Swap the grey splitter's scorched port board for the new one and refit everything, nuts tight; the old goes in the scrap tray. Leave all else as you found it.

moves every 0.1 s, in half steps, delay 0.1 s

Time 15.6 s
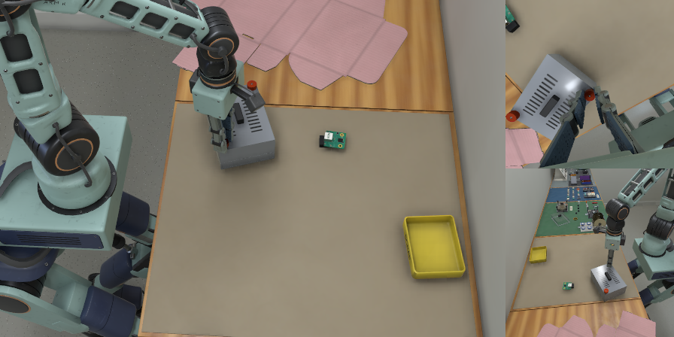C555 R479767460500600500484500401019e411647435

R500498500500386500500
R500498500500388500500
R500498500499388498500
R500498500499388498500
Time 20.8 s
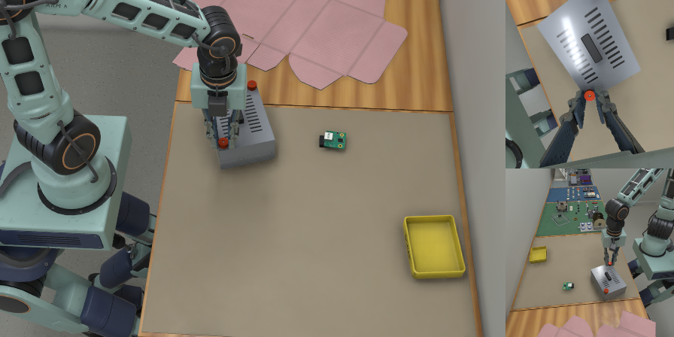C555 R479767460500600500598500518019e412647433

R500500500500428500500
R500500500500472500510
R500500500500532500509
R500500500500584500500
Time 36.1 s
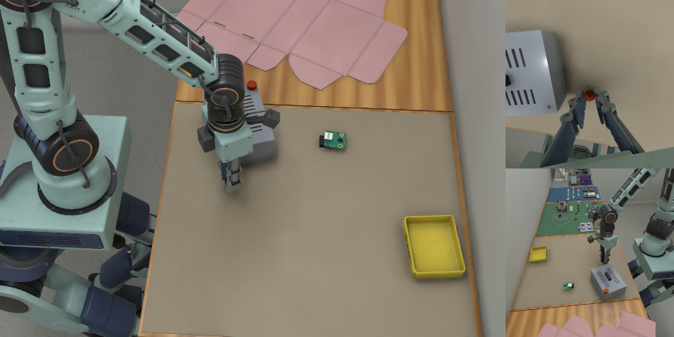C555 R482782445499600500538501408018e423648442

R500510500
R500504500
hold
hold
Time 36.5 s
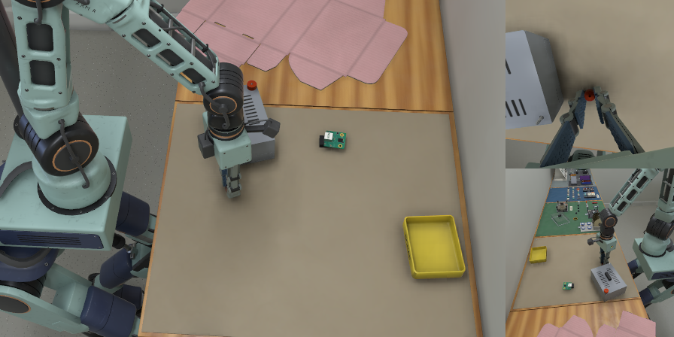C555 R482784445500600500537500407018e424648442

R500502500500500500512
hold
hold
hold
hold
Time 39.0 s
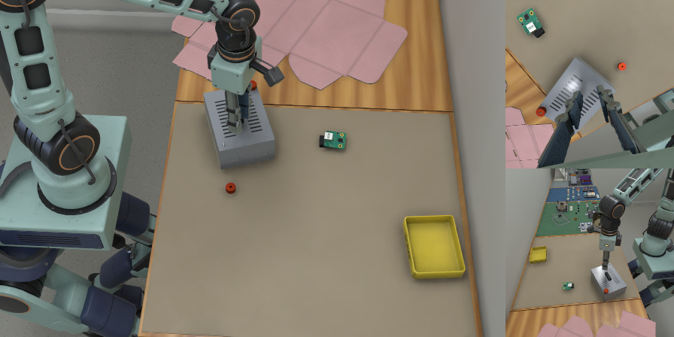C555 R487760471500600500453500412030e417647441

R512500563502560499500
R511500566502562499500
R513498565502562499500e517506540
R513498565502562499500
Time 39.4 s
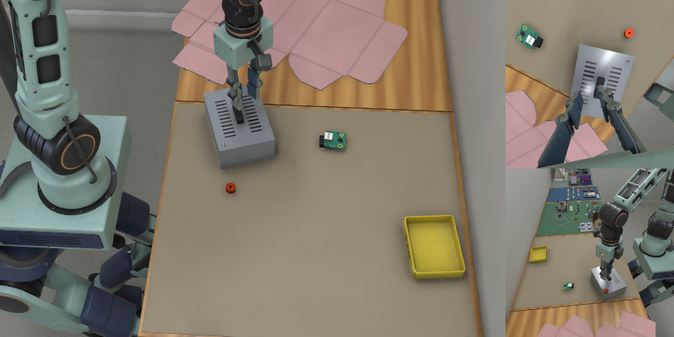C555 R490759485500600500419500442030e422648448

R513498565502560499500
R511500549500550500500
R507500537501536502500
R503500520502520499500
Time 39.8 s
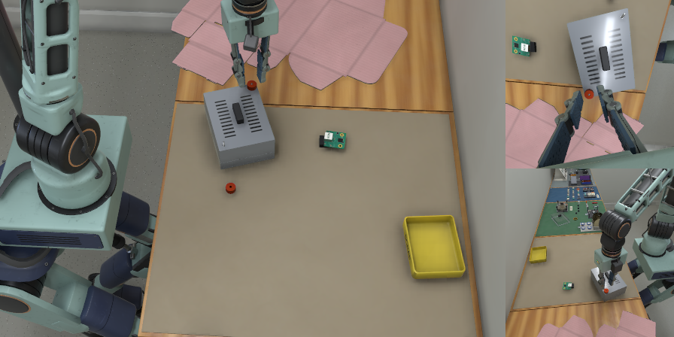C555 R492759497500600499403499475030e425650456

R500500507
hold
hold
R500520500
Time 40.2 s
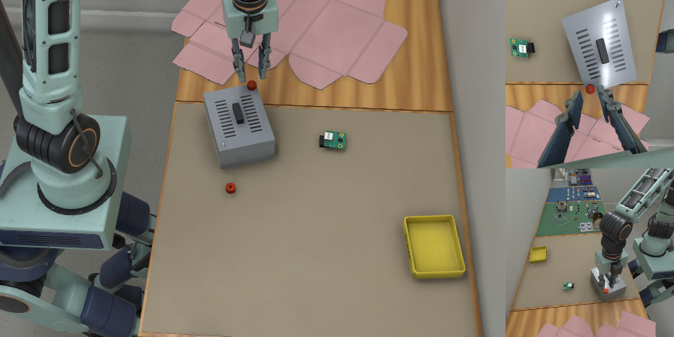C555 R492760498501600500402501478030e425650457

R497540500
R497538500
R500524500
hold
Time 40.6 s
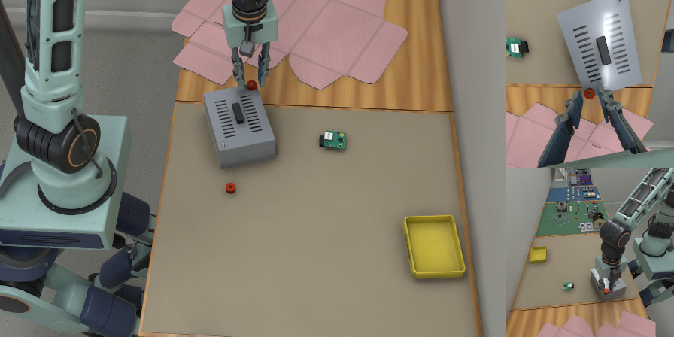C555 R492766497500600500402500478030e427651459

R500504500
hold
R500500500501500502470
hold
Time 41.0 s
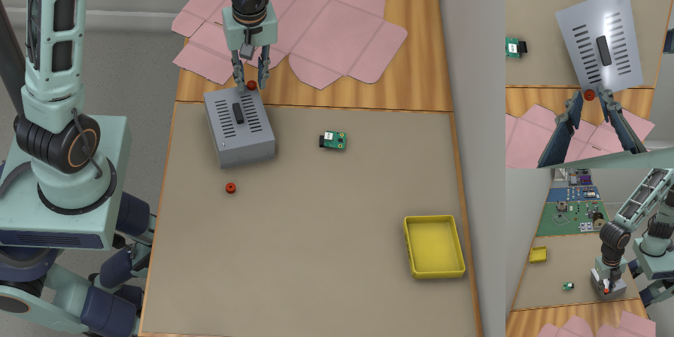C555 R492767497500600500402500478029e427651460

R500500500500500500500
hold
hold
hold
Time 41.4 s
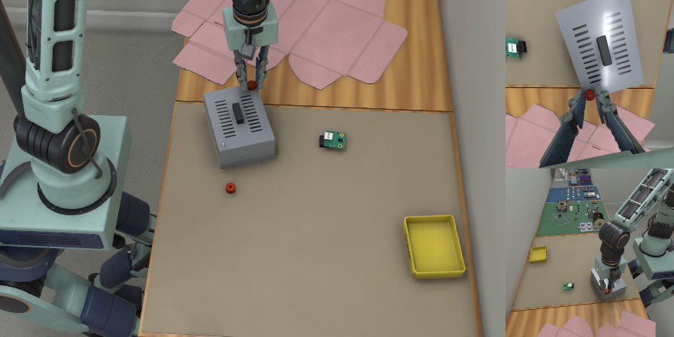C555 R492767497500600500402500478019e427651460

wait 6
R498502501
R498504501500496500500
R498506501500484500500
R498506501500468500500
R498506501500452500500
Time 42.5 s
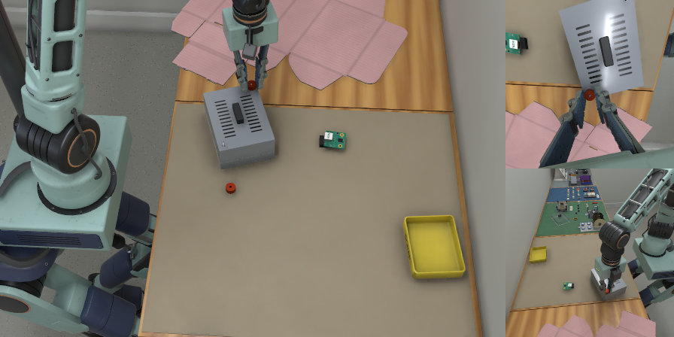C555 R492767497500600500406500467019e427651459

R498506501500446500500
R498506501500462500500
hold
hold
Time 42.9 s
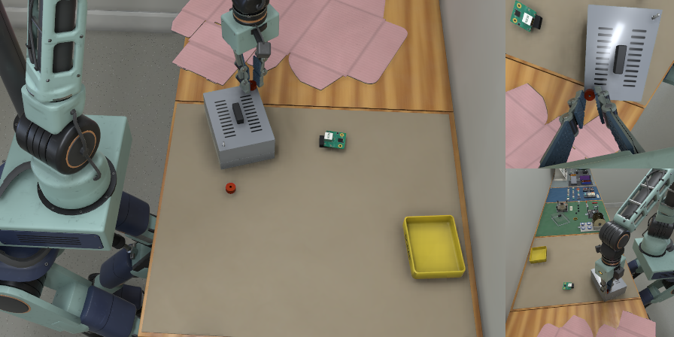C555 R492767497500600500417500443019e428651459

hold
R498506501500452500500
R498506501500404500500
R498504501500386500500
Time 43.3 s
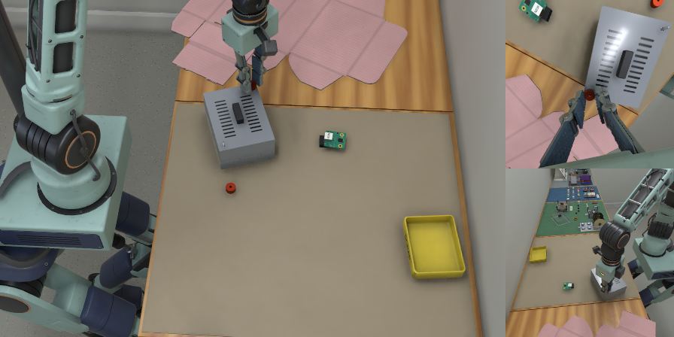C555 R492767497500600500442500419019e428650458

R498504501500386500500
R499504498498384501500
R499504498498386501500
R499504498500386500500
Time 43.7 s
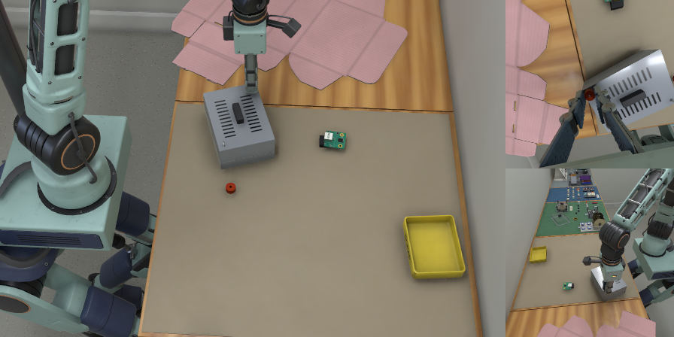C555 R492767498500600500532500405019e429650456

R499502498500384500500
R499502498497384500500
R499502498497384500500
R499502498498386501500
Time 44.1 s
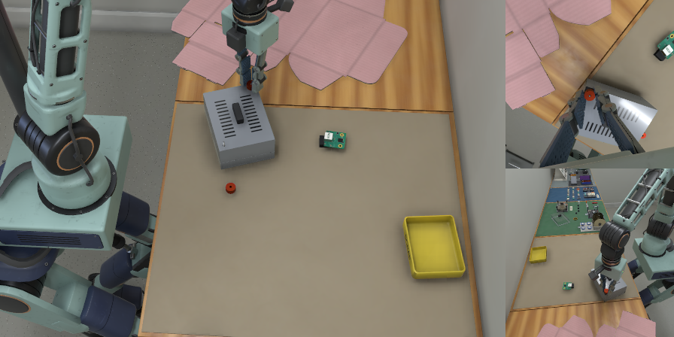C555 R492767498500600500588500453019e431650455

R499500498500386500500
R499500498500386500500e500500500
R500500500499384498500
R500500500499386498500
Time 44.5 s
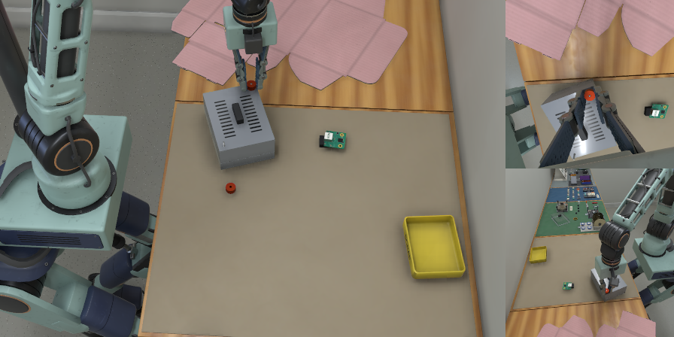C555 R492767498500600500593500536019e431650454

R500500500500394500500
R500500500500428500500
R500498500500470500510
R500498500500532500509
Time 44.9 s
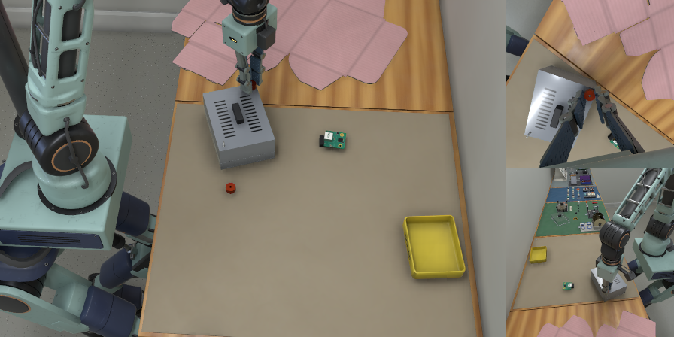C555 R492767497500600500561500579020e432650453

R500500500500584500500
R500500500500608500500
R500500500500612500500
R500500500500612500500
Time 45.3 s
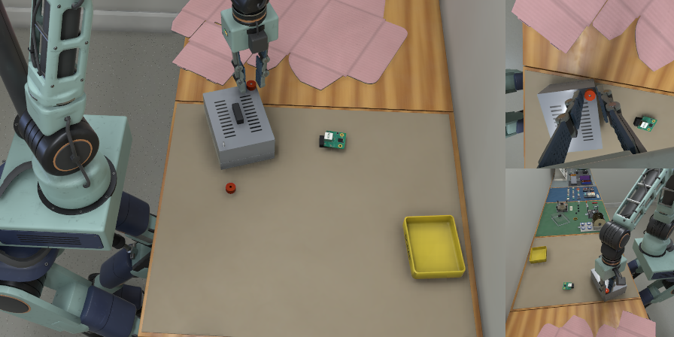C555 R492767497500600500598500520029e431650454

R501500502500614500500
R500500500500612500500
R500500500500612500500
R500500500500614500500
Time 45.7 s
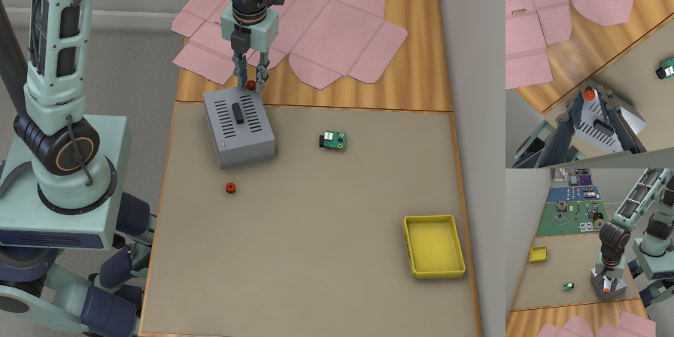C555 R492767498500600500573500431029e430650455

R500500500500612500500
R500502500502614499500
R500502500502612499500e491502512
R500500500500610500500
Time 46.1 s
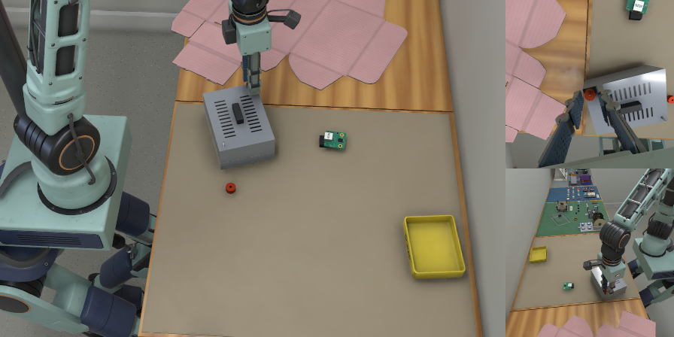C555 R492767497500600500508500400029e429650456

R500498500501614502500
R502500499500614500500
R500500500500612500500
R498500501500612500500
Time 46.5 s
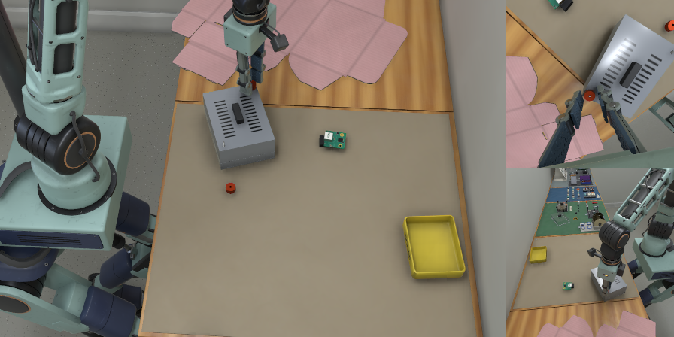C555 R492767498500600500430500428029e428651458

R500500500502606499471
R500500500500574500500
R500500500500530500500
R502500499500466500500
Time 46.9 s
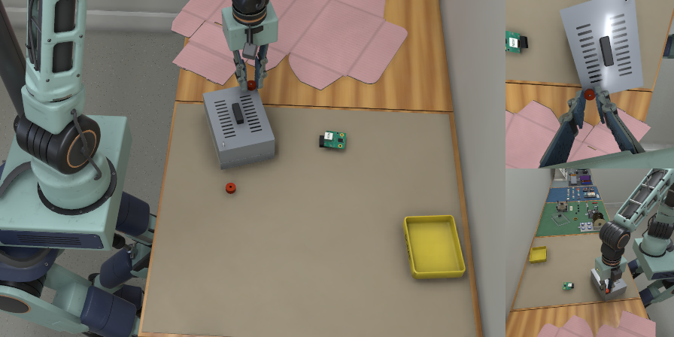C555 R492767498500600500403500474020e427651459

R500500500500414500500
R500500500500392500500
R500500500500388500500
R500500500500388500500
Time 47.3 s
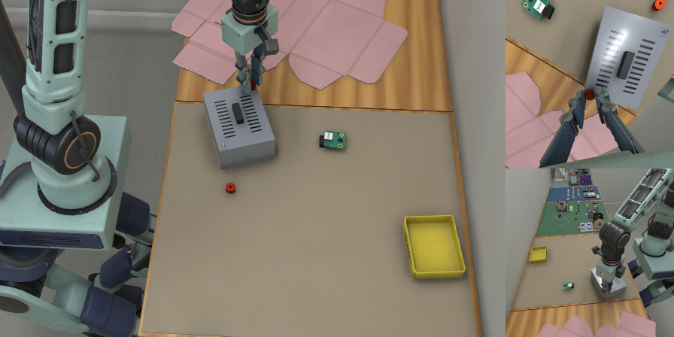C555 R492767498500600500445500417019e428651457

R500500500500388500500
R500500500500388500500
R500500500500388500500
R500500500500386500500
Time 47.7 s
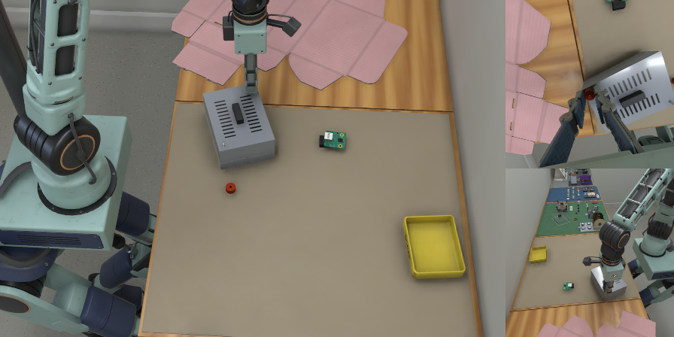C555 R492767497500600500526500403019e430650456

R500500500500388500500
R501500502500388500500e500500500
R501500502500388500500
R501500502500386500500
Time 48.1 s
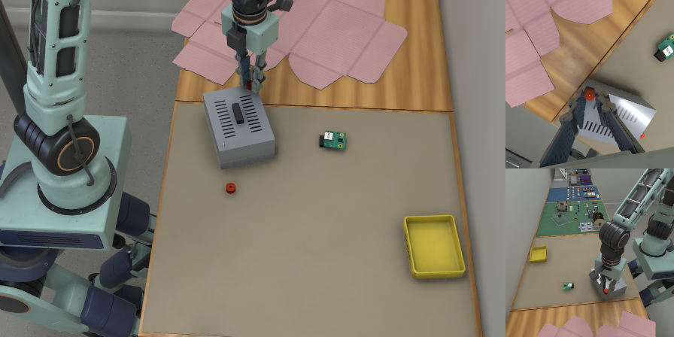C555 R492767497500600500589500455019e430650455

R500500500500386500500
R500500500500388500500
R500500500500388500500
R500500500500388500500
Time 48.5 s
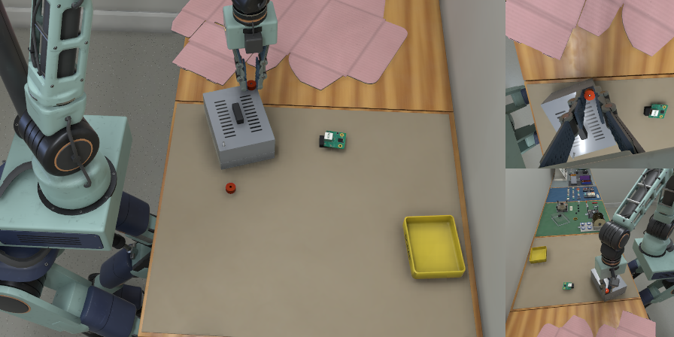C555 R492767497500600500593500537019e431650454

R500500500500394500500
R500500500500426500500
R500500500500462500500
R500500500500486500500
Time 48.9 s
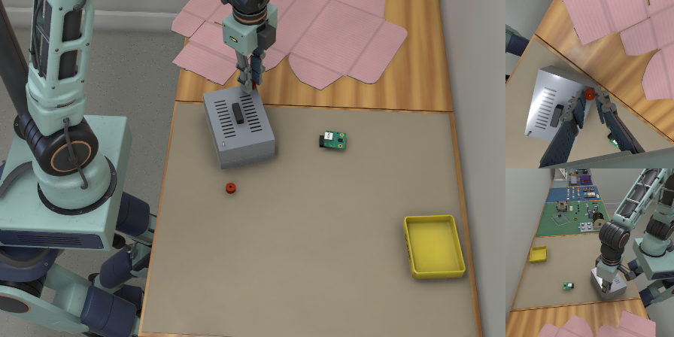C555 R492767497500600500559500581019e432650453

hold
hold
R500500500500546500510
R500500500500594500509
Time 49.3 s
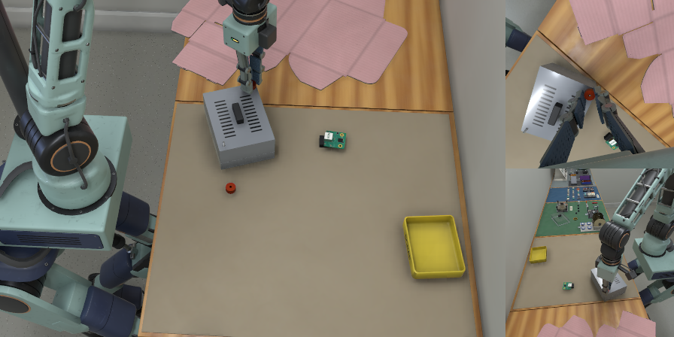C555 R492767497500600500568500573019e432650453

R500500500500612500500
R500500500500612500500
R500500500500614500500
R500500500500614500500
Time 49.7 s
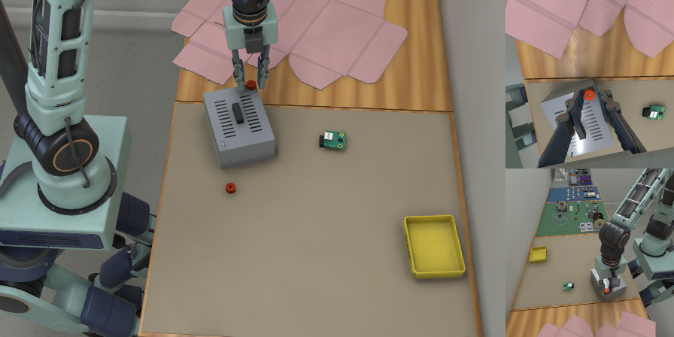C555 R492767497500600500599500488028e431650454

R498500501500612500500e491500512
R500500500500614500500
R500500500500612500500
R502500499500612500500
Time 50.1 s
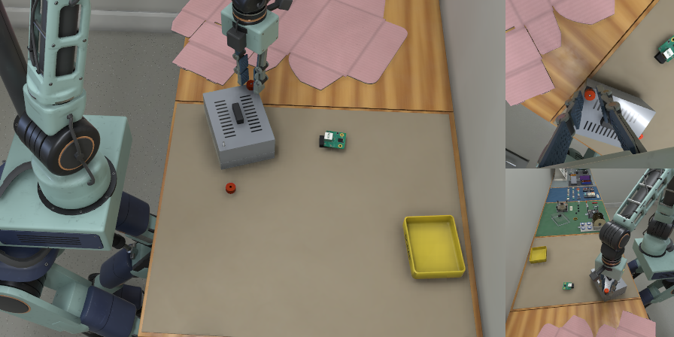C555 R492767497500600500565500424028e430651456

R500500500500612500500
R500500500500614500500
R500500500502612499500
R498500501502612499500
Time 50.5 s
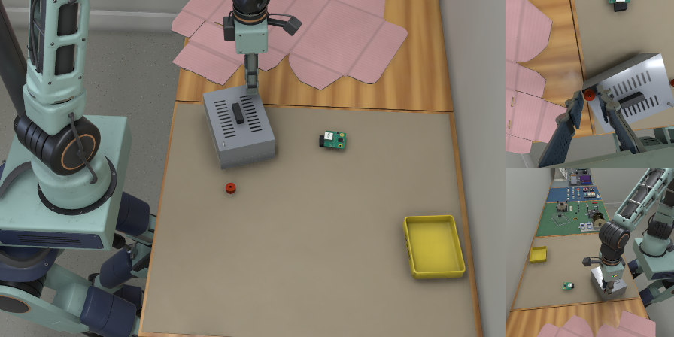C555 R492767497500600500476500403028e429651457

R500500500500614500500
R500500500500612500500
R500500500500612500500
R500500500500606500472
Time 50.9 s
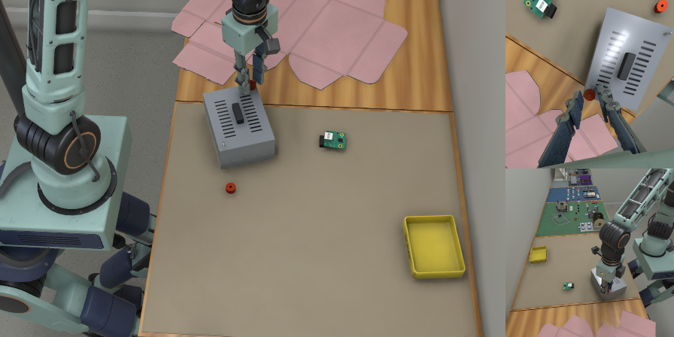C555 R492767497500600500417500445028e428651458

R500500500500574500500
hold
R500500500500468500500e497500502
R500500500500414500500
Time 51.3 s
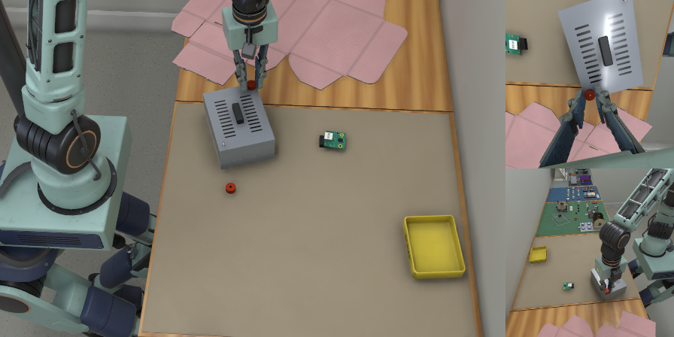C555 R492767498500600500407500464020e427651459

R500500500500390500500
R500500500500388500500
R500500500500388500500
R500498500500388500500
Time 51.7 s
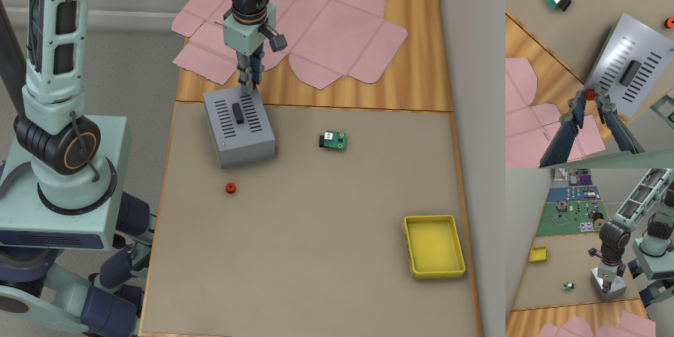C555 R492767498500600500463500407019e428651457

R500498500500386500500
R500500500500388500500
R500498500500388500500
R500498500500388500500
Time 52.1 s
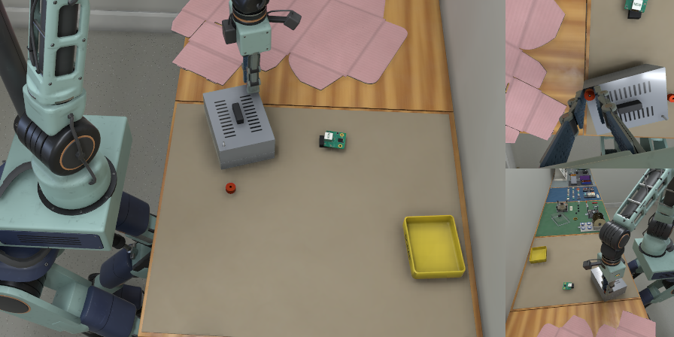C555 R492767498500600500545500411019e430650455

R500498500500386500500
R500498500500388500500
R500498500499388498500
R500498500499386498500
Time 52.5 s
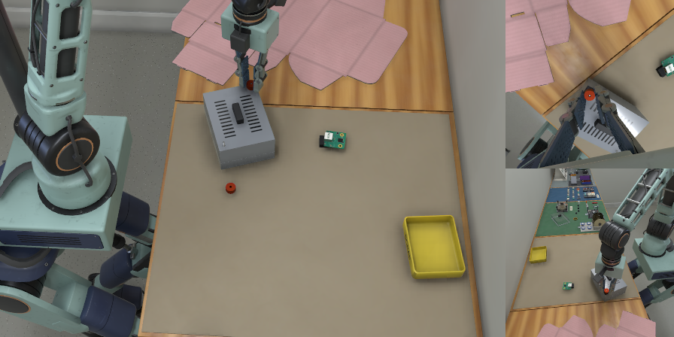C555 R492767498500600500597500474019e431650454

R500498500500386500500
R500500500500386500500
R500498500500388500500e500498500
R500498500499396498500
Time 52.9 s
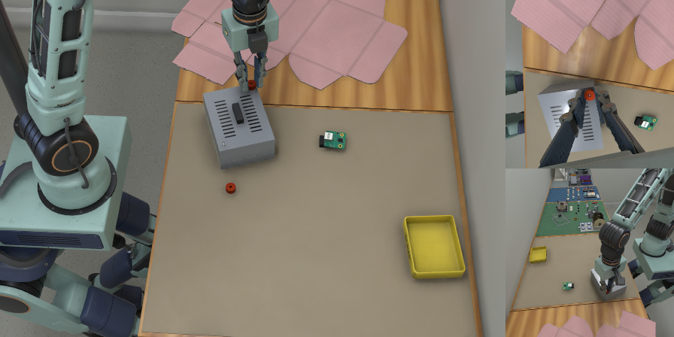C555 R492767498500600500583500556019e431650453

R500498500499428498500
R500500500500470500510
R500500500500532500509
R500500500500586500500
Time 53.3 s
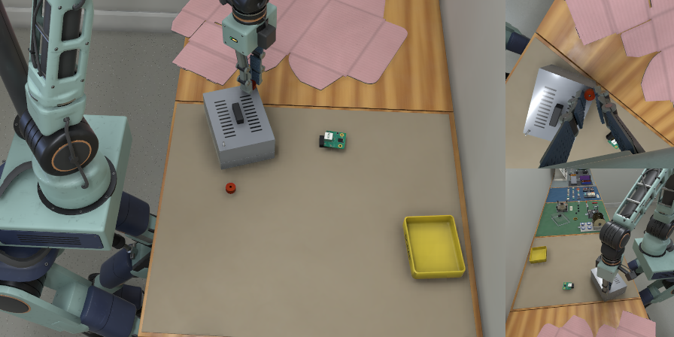C555 R492767498500600500569500572026e431650453

R500500500500608500500
R500500500500612500500
R500500500500614500500
R500500500500614500500
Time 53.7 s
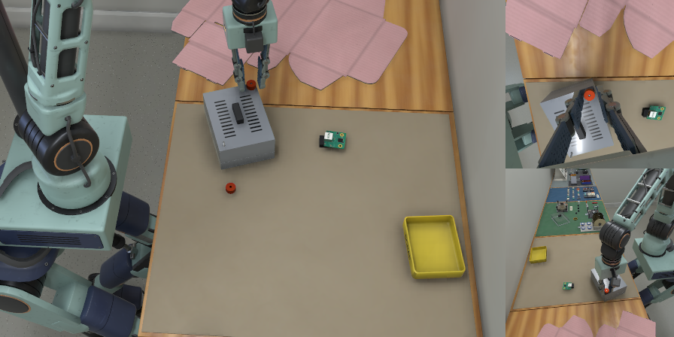C555 R492766498500600500599500487029e431650454

R500500500502612499500
R500500500502614499500
R499500498501612502500
R500500500501612502500
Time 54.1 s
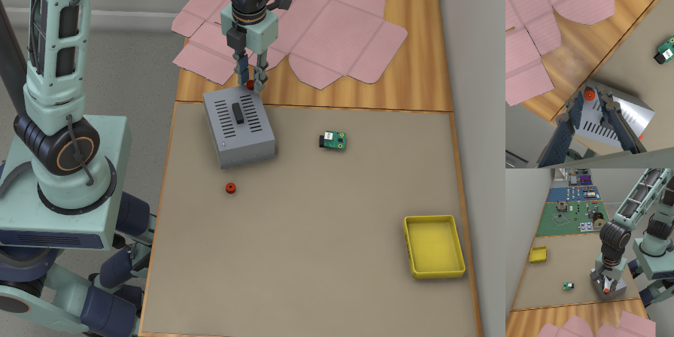C555 R492767497500600500565500424029e430650455

R500500500500614500500
R500500500500614500500
R500500500500614500500e491502512
R500500500500612500500
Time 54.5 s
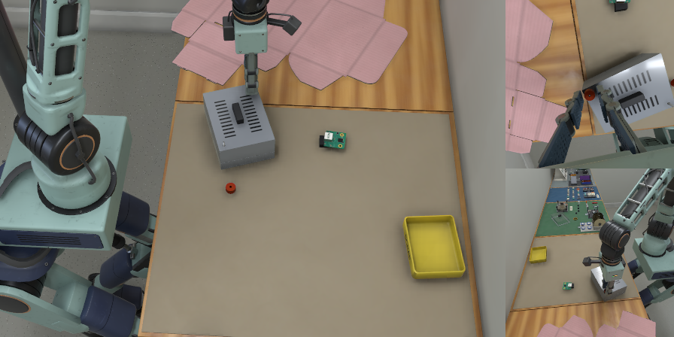C555 R492767497500600500485500401029e429650457

R498500501500612500500
R502500499500612500500
R500500500500612500500
R500500500500606500471
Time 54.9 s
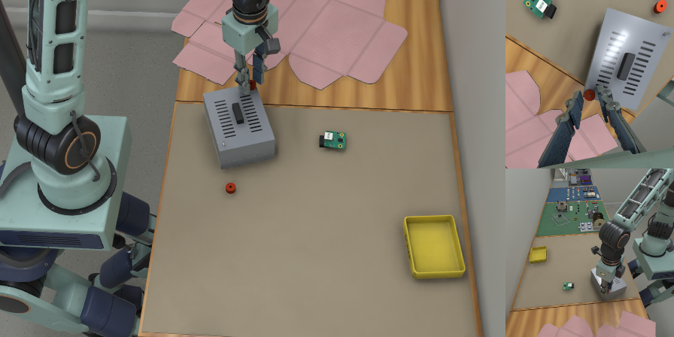C555 R492767497500600500417500445029e428651458

R500500500502574499500
R500500500
R500500500500466500500
R500500500500414500500
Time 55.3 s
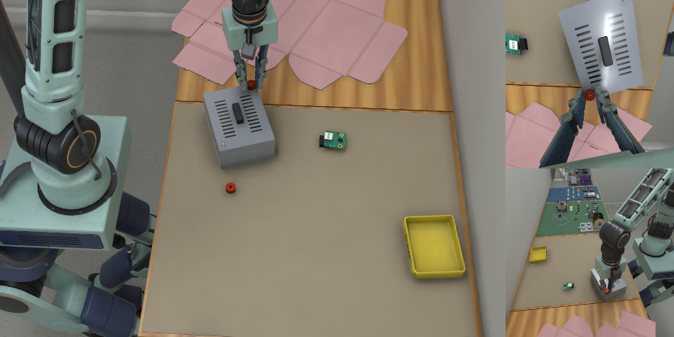C555 R492767497500600500411500455019e428651458

R500500500500392500500
R500500500500388500500
R500500500499388498500
R500500500499388498500
